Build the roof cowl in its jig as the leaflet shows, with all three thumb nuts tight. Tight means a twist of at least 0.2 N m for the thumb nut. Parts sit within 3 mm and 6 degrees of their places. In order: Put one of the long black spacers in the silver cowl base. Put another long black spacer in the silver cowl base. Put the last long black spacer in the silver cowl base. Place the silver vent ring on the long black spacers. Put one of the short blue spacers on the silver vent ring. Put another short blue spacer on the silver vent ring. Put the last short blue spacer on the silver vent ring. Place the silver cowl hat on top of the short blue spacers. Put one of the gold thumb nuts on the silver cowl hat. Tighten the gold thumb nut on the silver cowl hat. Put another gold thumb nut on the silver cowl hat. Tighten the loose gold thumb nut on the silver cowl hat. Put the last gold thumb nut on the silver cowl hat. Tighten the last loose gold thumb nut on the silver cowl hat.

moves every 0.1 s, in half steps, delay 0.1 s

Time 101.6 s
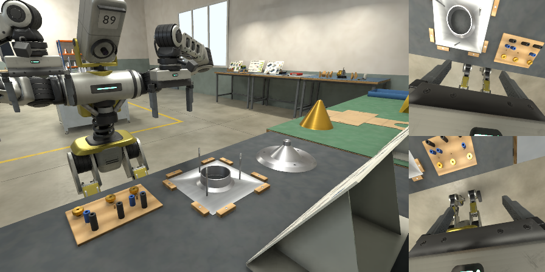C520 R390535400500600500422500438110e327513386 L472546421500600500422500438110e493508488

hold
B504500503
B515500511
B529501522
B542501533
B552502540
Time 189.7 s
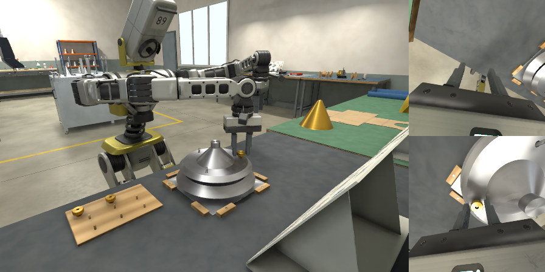C520 R525581421500600500402500480033e453526414 L555562495500600500449500414052e536523563

R500500500500380502500
R500500502500388500467
R500500500500430500500
hold
hold
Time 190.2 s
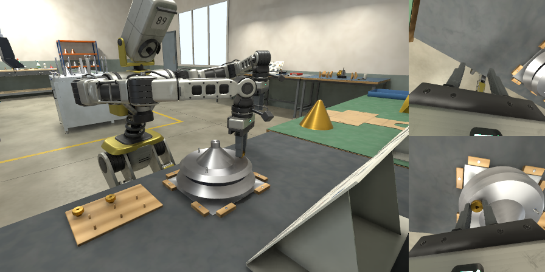C520 R525581421500600500452500412026e453527414 L555562495500600500449500414052e536523563

R500500500500508500500
R500500500500550500500
R500500500500594500500
R500500500500614500500
R500500500500618500500e500490502
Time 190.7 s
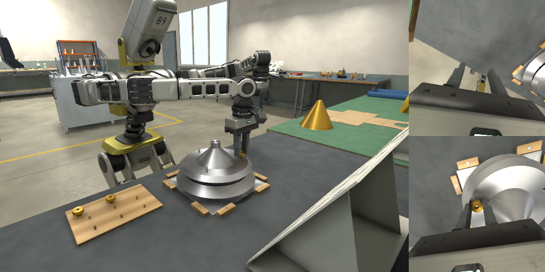C520 R525581421500600500418500443026e453527414 L555562495500600500449500414052e536523563

R500500500500620500500
R500500500500620500500
R500500500500620500500
R500500498500620500500
R500500498500620500500
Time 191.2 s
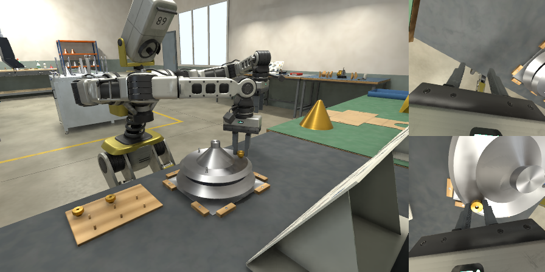C520 R525581421500600500413500549026e453525415 L555562495500600500449500414052e536524563

R500500498500620500500
R500500500500618500500
R500500500498618500500
R500500500498620500500
R500500498500620500500
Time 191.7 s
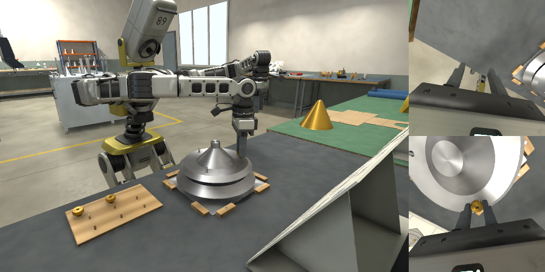C520 R525581421500600500505500600026e453524415 L555562495500600500449500414052e536524563

R500500498500620500500
R500500498498620500500
R500500500498620500500
R500500500500618500500
R500500500500618500500
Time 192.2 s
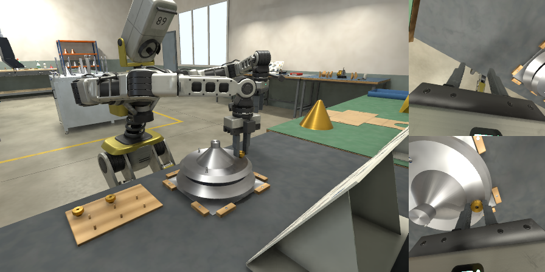C520 R525581421500600500596500528026e453523415 L555562495500600500449500414052e536524563

R500500498500620500500
R500500498500620500500
R500500498500620500500e502486504
R500500500500620500500
R500500500500612500500
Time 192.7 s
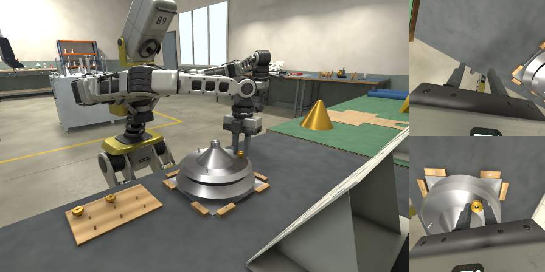C520 R525581421500600500575500434026e453521416 L555562495500600500449500414052e536523563

R500500500500570500500
hold
R500500498500504500500
hold
R500500498500500500515
R500500500500500500507
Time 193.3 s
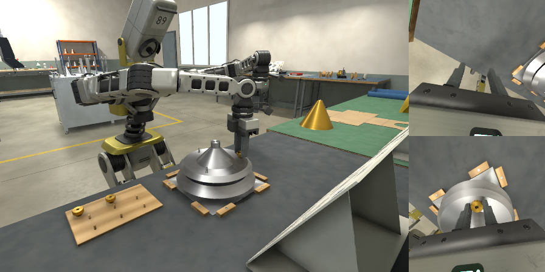C520 R525581421500600500541500409026e453520416 L555562495500600500449500414052e536523563

hold
hold
R500500500500490500500
R500500500500450500500
R500500500500406500500
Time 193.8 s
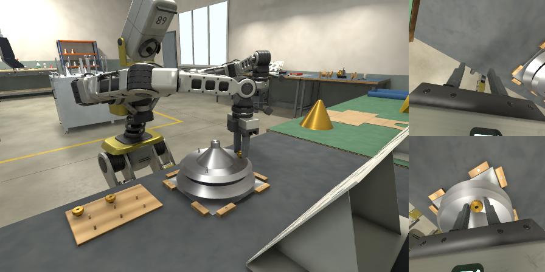C520 R525581421500600500544500410033e453520416 L555562495500600500449500414052e536523563

R500500500500386500500
R500500500500382500500
R500500500500380500500
R500500500500380500500
R500500500498380500500
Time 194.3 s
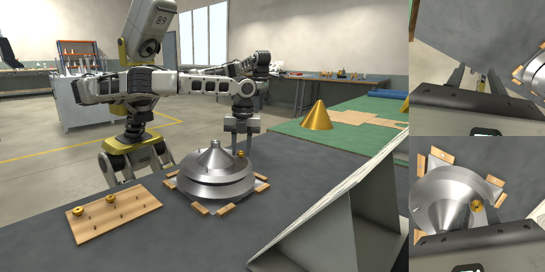C520 R525581421500600500599500488033e453522415 L555562495500600500449500414052e536523563

R500500500500380500500
R500500500500380500500
R500500500500382500500
R500500500500382500500
R500500500500380500500
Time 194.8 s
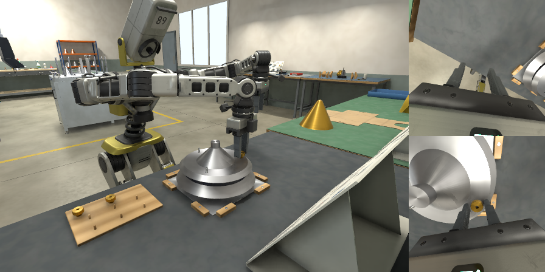C520 R525581421500600500554500584033e453523415 L555562495500600500449500414052e536523563

R500500500500380500500
R500500500500382500500
R500500500500382500500
R500500500500380500500
R500500500500380500500
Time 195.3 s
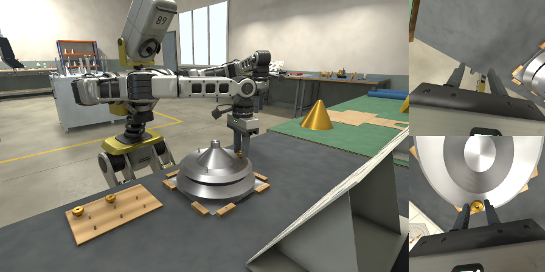C520 R525581421500600500448500586033e453525414 L555562495500600500449500414052e536523563

R500500500500380500500
R500500500500380500500
R500500500500382500500
R500500500500382500500
R500502500500380500500
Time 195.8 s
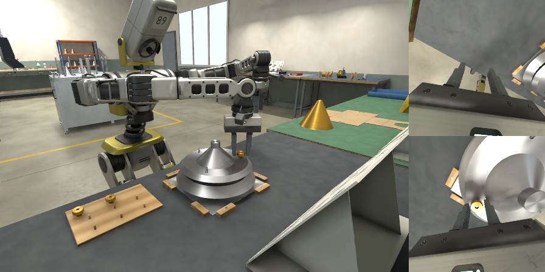C520 R525581421500600500402500480033e453526414 L555562495500600500449500414052e536523563

R500502500500380500500
R500500500500390502467
R500498500500430502500
R500498500500474500500
hold
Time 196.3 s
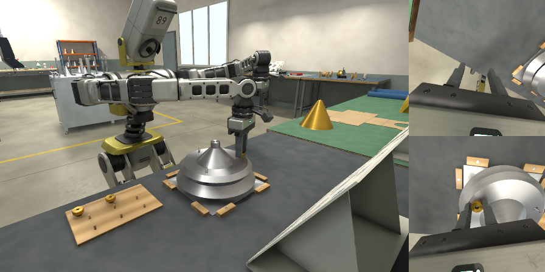C520 R525581421500600500452500412026e453527414 L555562495500600500449500414052e536523563

R500498500500508500500
R500500500500550500500
R500500500500596500500
R500500500500616500500
R500500500500618500500
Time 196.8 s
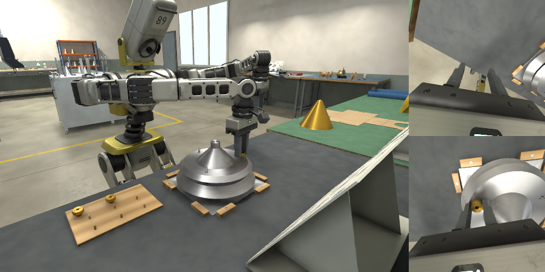C520 R525581421500600500424500435026e453527414 L555562495500600500449500414052e536523563

R500500500500618500500
R500500500500620500500
R500500500500620500500
R500500500500620500500e502490502
R500500500500620500500
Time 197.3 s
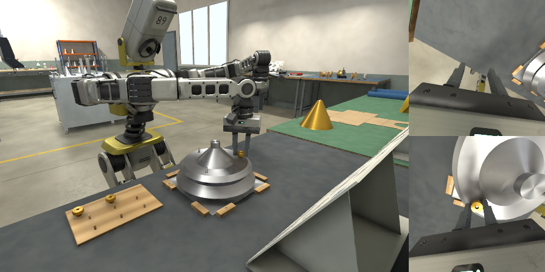C520 R525581421500600500408500539026e453526414 L555562495500600500449500414052e536523563

R502500500500618500500
R502500500500618500500
R502500500500620500500
R502500500500620500500
R502500500500620500500
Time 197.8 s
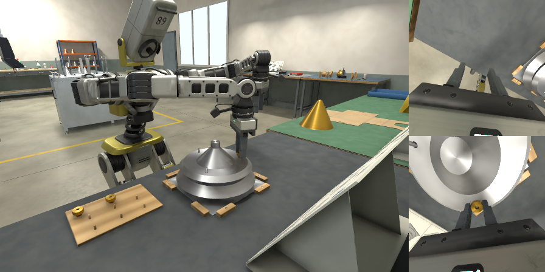C520 R525581421500600500494500600026e453524414 L555562495500600500449500414052e536523563

R502500500500620500500
R502500500500620500500
R500500500500620500500
R500500500500618500500
R500500500500618500500
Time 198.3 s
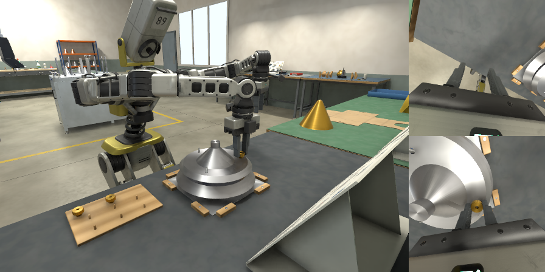C520 R525581421500600500592500539026e453523415 L555562495500600500449500414052e536523563

R500500500500620500500
R500500500500620500500
R500500500500620500500
R500500500500620500500
R500500500500612500500
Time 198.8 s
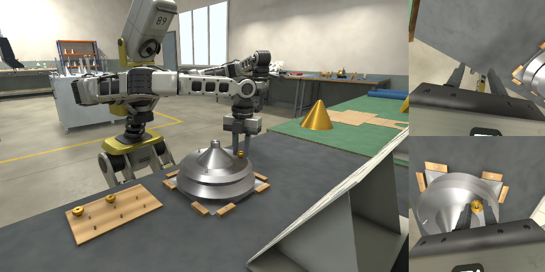C520 R525581421500600500582500443026e453522415 L555562495500600500449500414052e536523563

R500500500500570500500
Re502490504
hold
R500500500500500500500
R500500500500500500514
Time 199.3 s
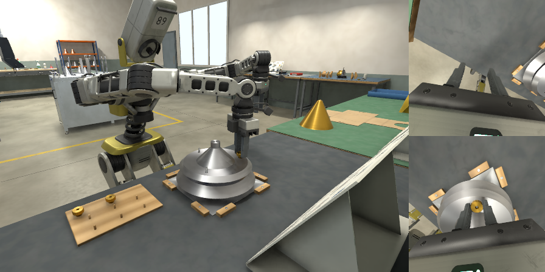C520 R525581421500600500542500409026e453520416 L555562495500600500449500414052e536523563

R500500500500500500507
hold
hold
R500500500500492500500
R500500500500450500500
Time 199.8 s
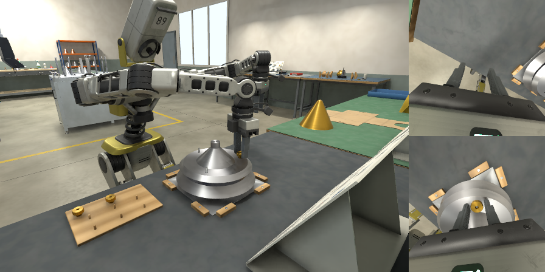C520 R525581421500600500541500409033e453520416 L555562495500600500449500414052e536523563

R500500500500406500500
R500500500500386500500
R500500498500382500500
R500500498500380500500
R500500500498380500500
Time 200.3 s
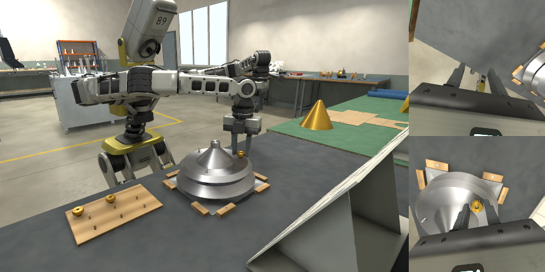C520 R525581421500600500594500467033e453522415 L555562495500600500449500414052e536523563

R500500500498380500500
R500500500500380500500
R500500500500382500500
R500500500500382500500
R500500500500380500500
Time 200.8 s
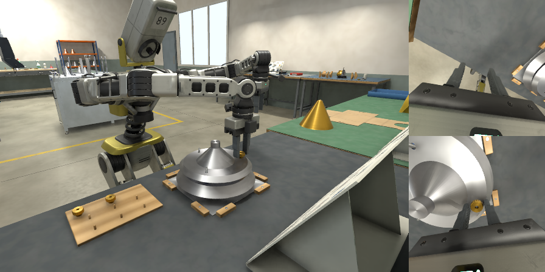C520 R525581421500600500571500570033e453523415 L555562495500600500449500414052e536523563

R500500500500380500500
R500500500500382500500
R500500500500382500500
R500500500500380500500
R500500500500380500500
